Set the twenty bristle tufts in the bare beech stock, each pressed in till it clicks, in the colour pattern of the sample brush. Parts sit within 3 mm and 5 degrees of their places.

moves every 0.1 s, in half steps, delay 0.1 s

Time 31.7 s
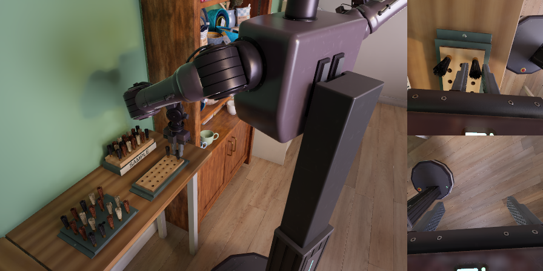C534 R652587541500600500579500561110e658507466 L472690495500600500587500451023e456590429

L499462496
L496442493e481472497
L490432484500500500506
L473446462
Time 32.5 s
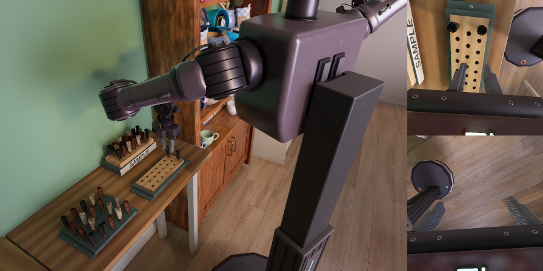C534 R652587540500600500579500561110e658507466 L459676479500600500587501451029e443582410

L441512420
L443512420
L441510419
L441510419e489476435
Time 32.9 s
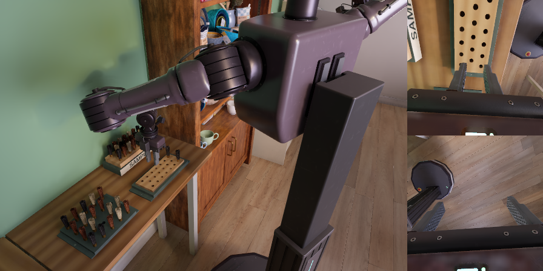C534 R652587541500600500579500561110e658507466 L446678461500600500587500451029e439579393

L439512419
L439512419
L441512419
L444512422
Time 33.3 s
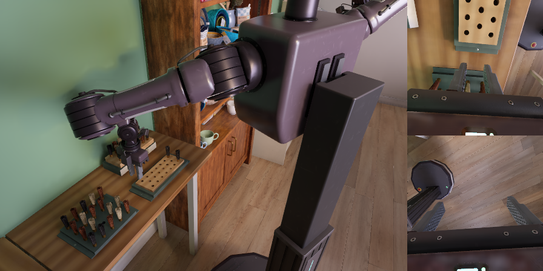C534 R652587540500600500579500561110e658507466 L433681444500600500587500451029e439574379

L445514426
L454514438
L466514451
L479514468
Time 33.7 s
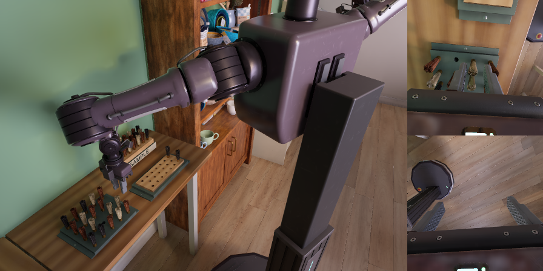C534 R652587540500600500579500561110e658507466 L422685429500600500587500451029e440572371

L487514481
L495508491
hold
hold
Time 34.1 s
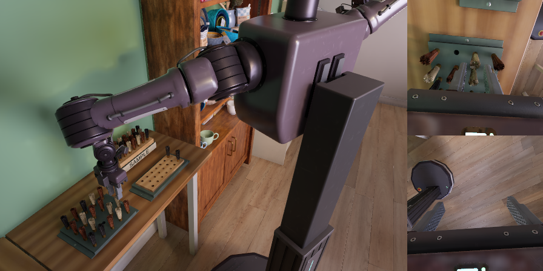C534 R652587540500600500579500561110e658507466 L421686428500600500587500451029e440572371

hold
hold
L500512500
L502526501
L502526501
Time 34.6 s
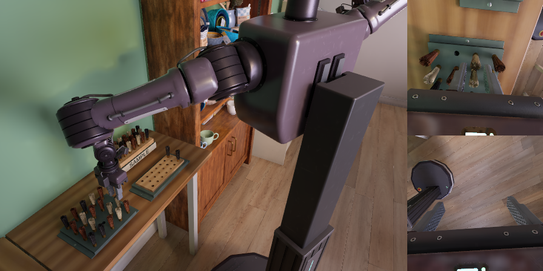C534 R652587540500600500579500561110e658507466 L421689428500600500587500451029e440574372

L499518498
L501510498
L501504498
L501502498
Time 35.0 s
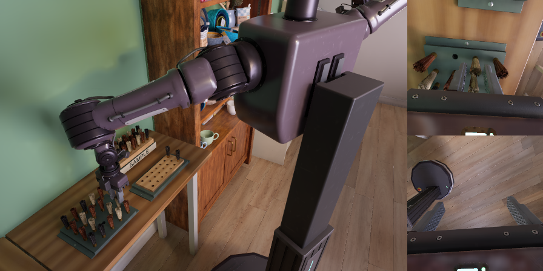C534 R652587540500600500579500561110e658507466 L421692428500600500587500451029e440575373

L501500498
hold
L500498500500500500471
hold
hold
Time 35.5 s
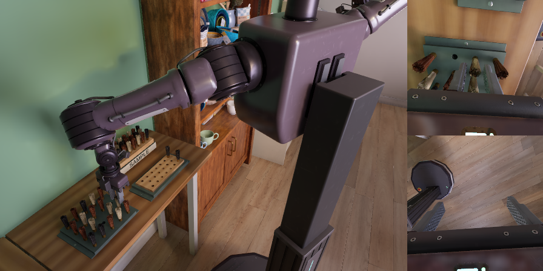C534 R652587540500600500579500561110e658507466 L421692428500600500587500451029e440575374

hold
hold
hold
L501496498
L501482498
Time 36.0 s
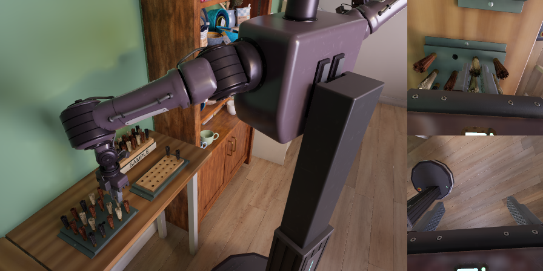C534 R652587540500600500579500561110e658507466 L421692428500600500587500451018e440575373

L502464499
L509446510
L519440526
L534458551e491492527
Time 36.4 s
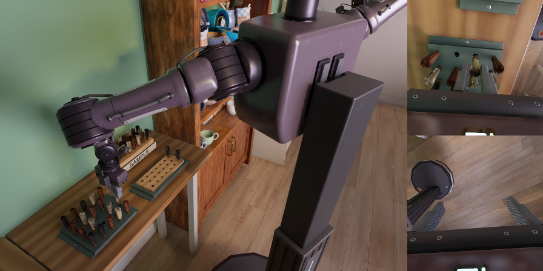C534 R652587540500600500579500561110e658507466 L422683430500600500587501451018e440571371

L549484574e491514552
L554496585e493524566
L556502586
L556500584
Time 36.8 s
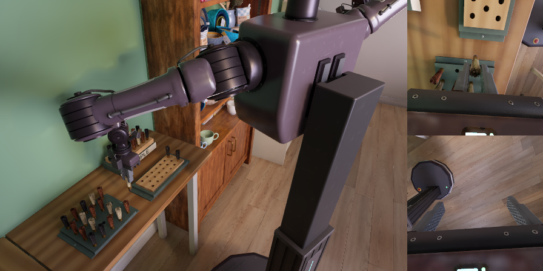C534 R652587540500600500579500561110e658507466 L433679447500600500587500451018e438575384

L555500582
L555500581
L555502582
L555502582
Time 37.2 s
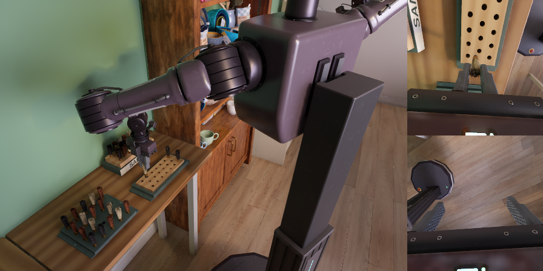C534 R652587540500600500579500561110e658507466 L445680466500600500587500451018e440581400

L553502583
L553502581
L549504576
L542506563e534504572
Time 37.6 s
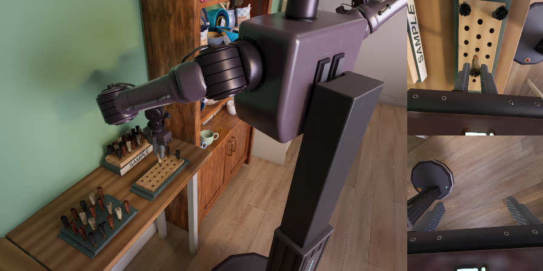C534 R652587541500600500579500561110e658507466 L457681484500600500587500451018e447585418

L534508549
L520508530
L512510513
L505508505
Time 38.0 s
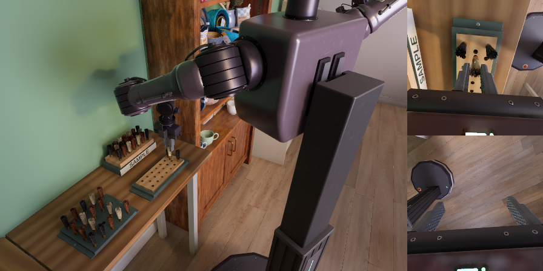C534 R652587541500600500579500561110e658507466 L463683494500600500587500451018e452586427

hold
hold
hold
L499504498
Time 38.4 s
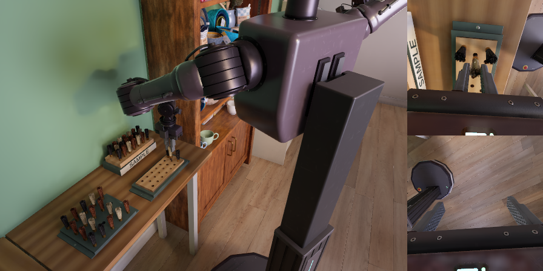C534 R652587540500600500579500561110e658507466 L464684495500600500587500451018e452586427

L500512500
L500514500
L499514498
L499516496
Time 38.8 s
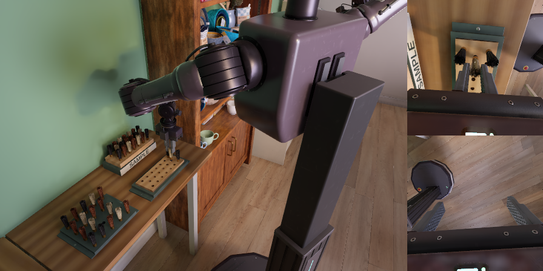C534 R652587541500600500579500561110e658507466 L464687495500600500587500451018e454587428

L499518496
L499520498
L499522498
L499524496
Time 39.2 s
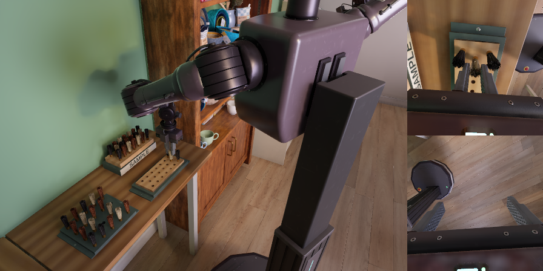C534 R652587540500600500579500561110e658507466 L464689495500600500587501451019e455588429

hold
hold
hold
L499508496
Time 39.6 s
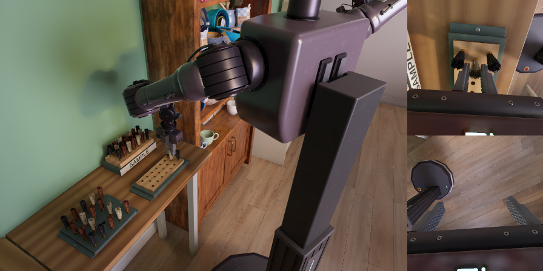C534 R652587540500600500579500561110e658507467 L464690495500600500587500451018e455589429

L499502496500500500510
L499500496500500500505
hold
hold
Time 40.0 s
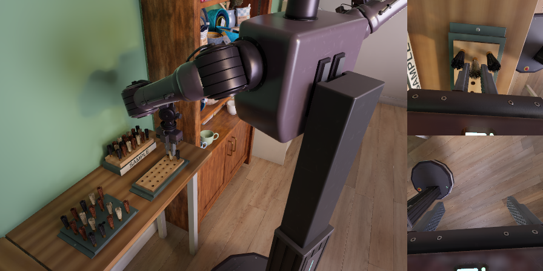C534 R652587541500600500579500561110e658507466 L464690495500600500587500451018e455589429

hold
hold
L499496498
L499480498
L499458498
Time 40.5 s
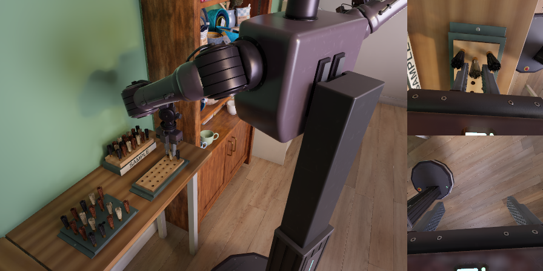C534 R652587541500600500579500561110e658507466 L464689495500600500587500451023e454588428

L498434492
L493422483500500500506
L479436454e462470458
L467464424e452462438
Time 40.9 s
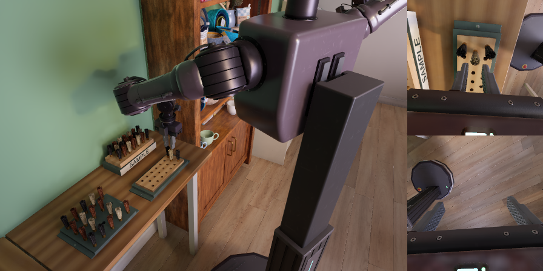C534 R652587541500600500579500561110e658507466 L463675493500600500587501451023e447582422

L458492404e456472421
L456510398e468486413
L455518396
L456518398
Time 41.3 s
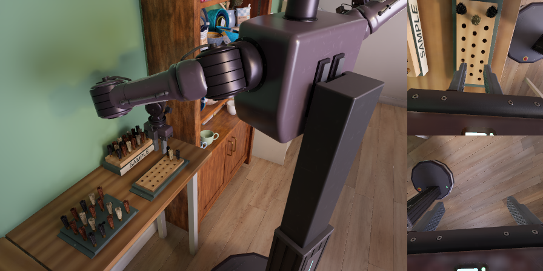C534 R652587540500600500579500561110e658507466 L453674473500600500587500451029e439578402

L457516400
L457516400
L457518400
L456518398
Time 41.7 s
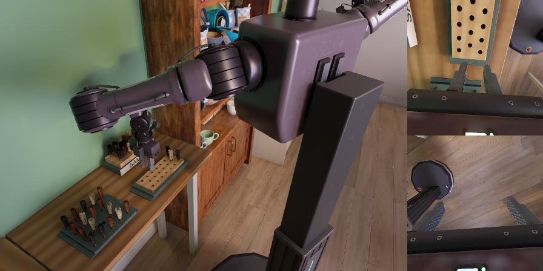C534 R652587540500600500579500561110e658507466 L444678451500600500587500451029e438574383

L455518402
L457520408
L467520422
L473518439
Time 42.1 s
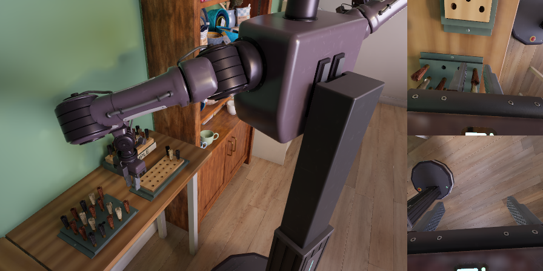C534 R652587540500600500579500561110e658507466 L433683428500600500587500451029e440570368

L483516459
L491514475
L497508490
hold
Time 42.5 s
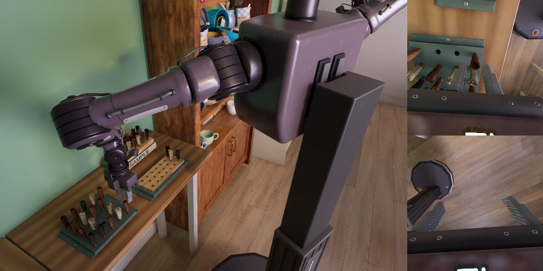C534 R652587540500600500579500561110e658507466 L431686422500600500587500451029e441569366

hold
L500514500
L499526498
L501526498
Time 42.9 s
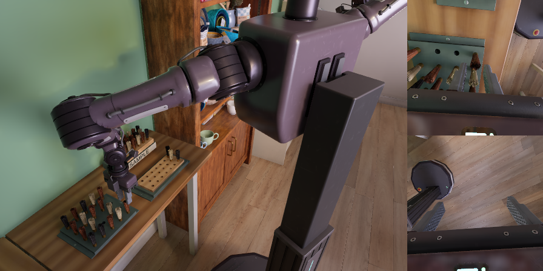C534 R652587540500600500579500561110e658507466 L430688422500600500587500451029e441571367

L501518498
L502510499
hold
L501500498
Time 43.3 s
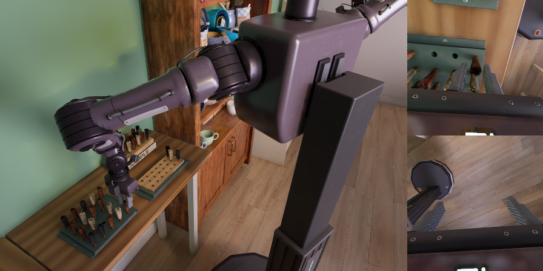C534 R652587540500600500579500561110e658507466 L431692423500600500587500451029e441572368

L499500498500500500471
hold
hold
hold
hold
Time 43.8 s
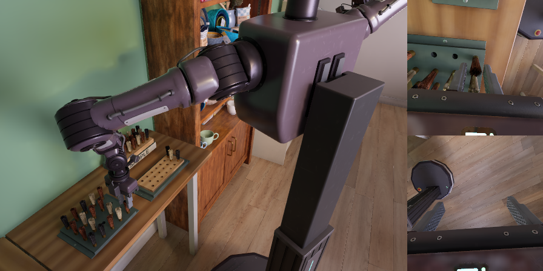C534 R652587540500600500579500561110e658507466 L430692423500600500587500451019e441572368

hold
L501496498
L501480498
L502462501
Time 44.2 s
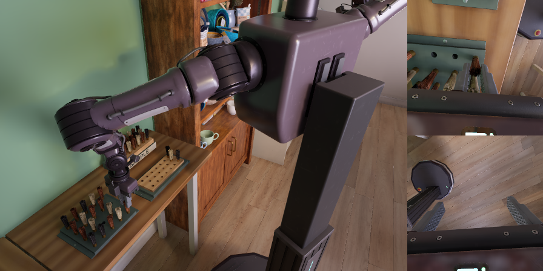C534 R652587540500600500579500561110e658507466 L430690422500600500587500451018e441571367

L511454524
L518456551
L528472580
L533488599
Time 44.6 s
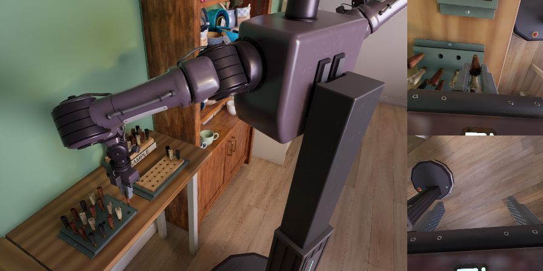C534 R652587540500600500579500561110e658507466 L433682430500600500587500451018e440571371

L536496604e490530586
L536496602e495526590
L537496600e502526591
L537496600e509526595
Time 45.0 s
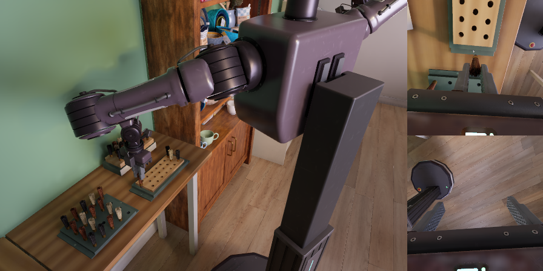C534 R652587541500600500579500561110e658507466 L441681454500600500587500451018e439578391

L536496602e516524597
L536498602e523518600
L535500598
L533500593
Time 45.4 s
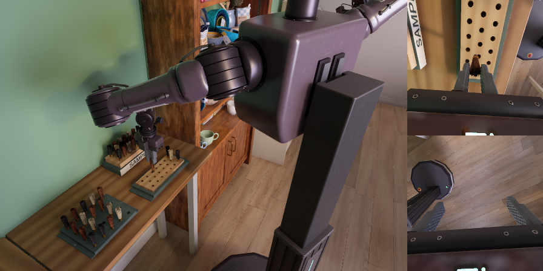C534 R652587540500600500579500561110e658507466 L449681477500600500587500451018e443582412

L527502578
L520504561
L514508538
L507510519
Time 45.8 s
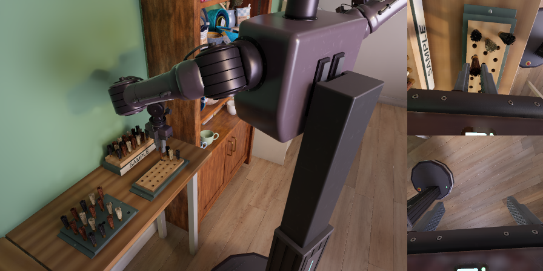C534 R652587541500600500579500561110e658507466 L455682493500600499587500451018e450584426

L503506505
L502502499
hold
hold
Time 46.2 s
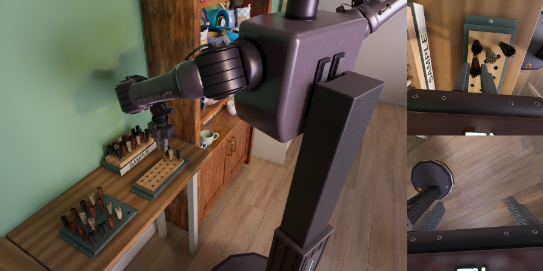C534 R652587540500600500579500561110e658507466 L456683495500600500587500451018e452584427

L499506498
L499512498
L499514498
L499514498
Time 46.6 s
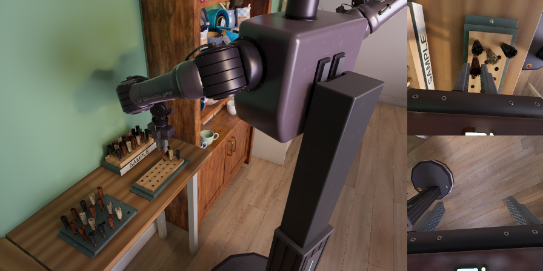C534 R652587541500600500579500561110e658507466 L456685495500600500587500451018e453585428

L501516498
L501518498
L499520496
L499522496
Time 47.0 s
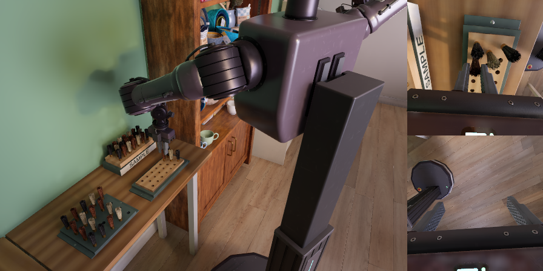C534 R652587540500600500579500561110e658507466 L456689495500600500587500451018e454587429

L499522496
L499522496
hold
hold
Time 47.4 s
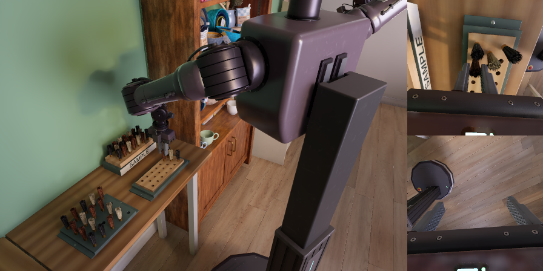C534 R652587540500600500579500561110e658507467 L456690495500600500587500451019e455587430

L499508496
L499500496501500502510
L499498496501500502505
hold
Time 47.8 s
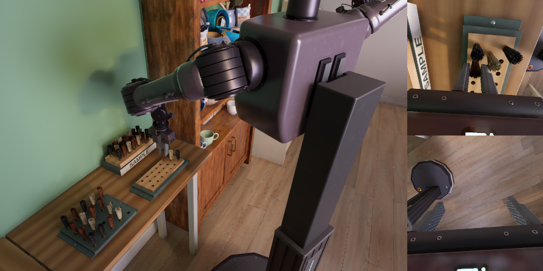C534 R652587541500600500579500561110e658507466 L456690495500600500587500451018e454587429

hold
hold
hold
L499496496
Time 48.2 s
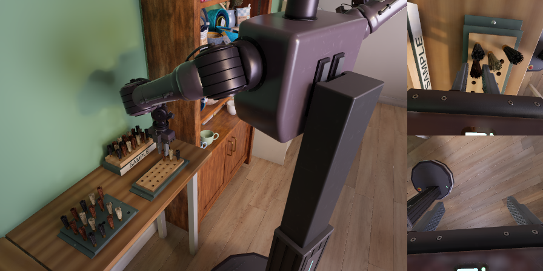C534 R652587540500600500579500561110e658507466 L456690496499600500587501451023e454587429

L499480496
L499460496
L496438493
L490424486499500498506
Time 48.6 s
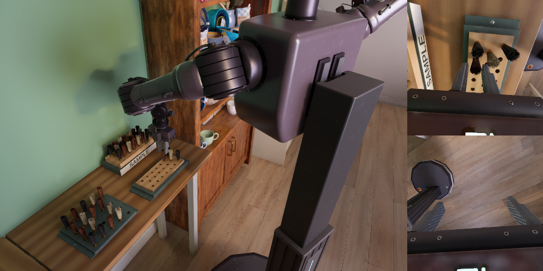C534 R652587541500600500579500561110e658507466 L456684495499600500587501451023e451584426

L468438465e466466466
L445462442
L433490427
L427508422
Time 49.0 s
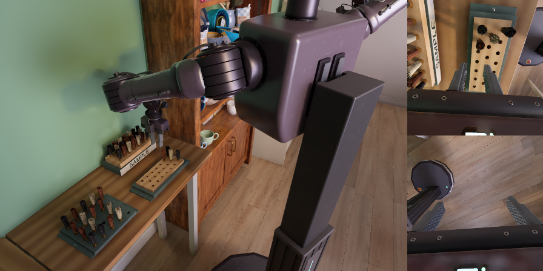C534 R652587541500600500579500561110e658507466 L447672487500600500587500451029e443578415

L426518418
L427516420
L427516422
L427516422
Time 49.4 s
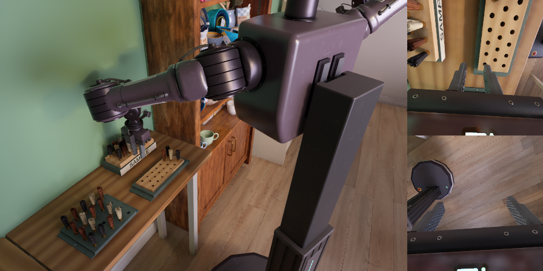C534 R652587540500600500579500561110e658507466 L430676469500600500587500451029e439577401

L427518420
L427518420e494488462
L430518424
L431518429
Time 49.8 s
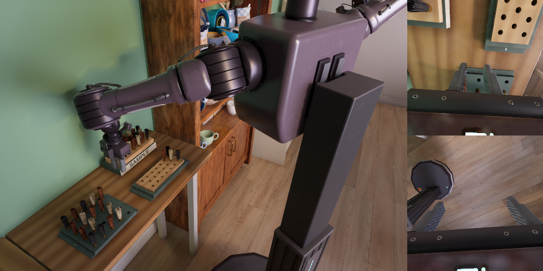C534 R652587540500600500579500561110e658507466 L414680452500600500587500451029e438575391

L444520438
L456516452
L473516468501500502500
L487514481
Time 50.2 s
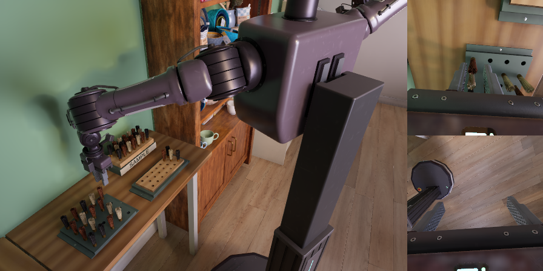C534 R652587540500600500579500561110e658507466 L402684440500600500587500451029e438576388

L495508491
hold
hold
hold
hold
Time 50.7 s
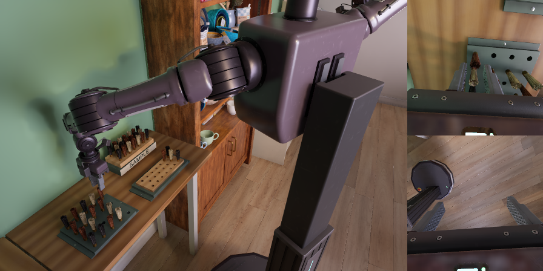C534 R652587540500600500579500561110e658507466 L401686439500600500587500451029e438576388

L500512500
L500526500
L502526499
L501518498
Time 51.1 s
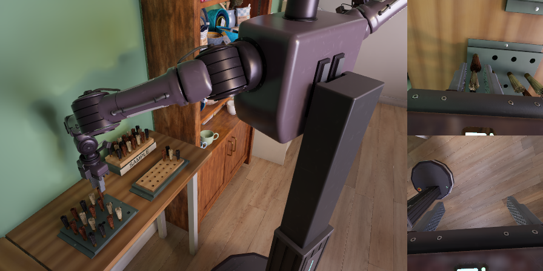C534 R652587540500600500579500561110e658507466 L401690439500600500587500451029e439579391

L501510498
L502504499
hold
L501500498
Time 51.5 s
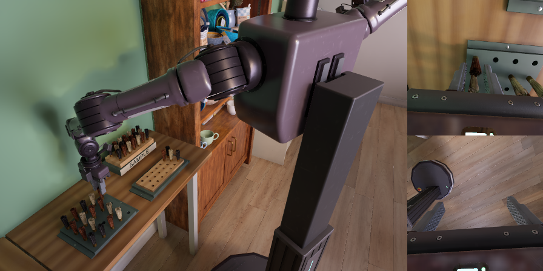C534 R652587540500600500579500561110e658507466 L401692439500600500587500451029e439579391

L501500498500500500471
hold
L499498498
hold
hold
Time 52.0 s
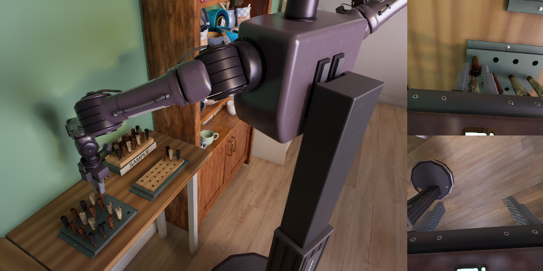C534 R652587540500600500579500561110e658507466 L401692439500600500587500451018e439579392

hold
L501496498
L501480498
L504462501
L520448511
L537442523
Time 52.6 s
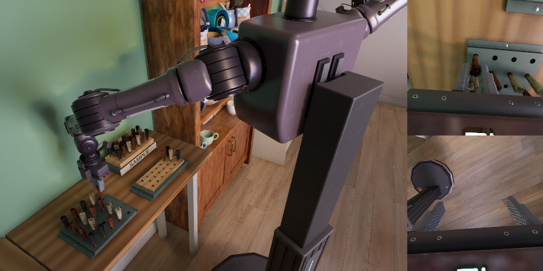C534 R652587540500600500579500561110e658507466 L402686440499600500587500451018e438576388

L560458540
L577476556e498498517
L585490562e500504529
L585496562e502510537
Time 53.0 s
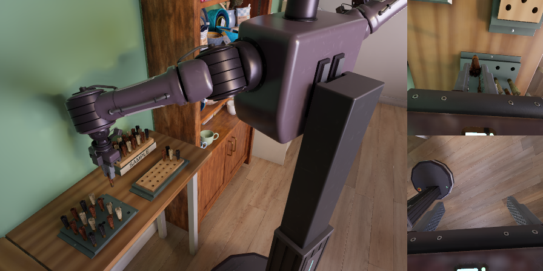C534 R652587540500600500579500561110e658507466 L416678450499600500587501451018e438574389

L587498562e505514540
L587496562
L586498560
L584498560
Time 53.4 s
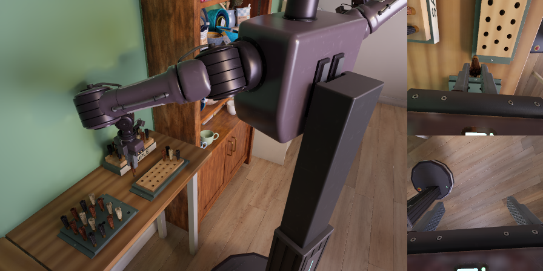C534 R652587540500600500579500561110e658507466 L435678464499600500587501451018e439578399

L584498560
L584500560
L582502559
L577506554e528516567
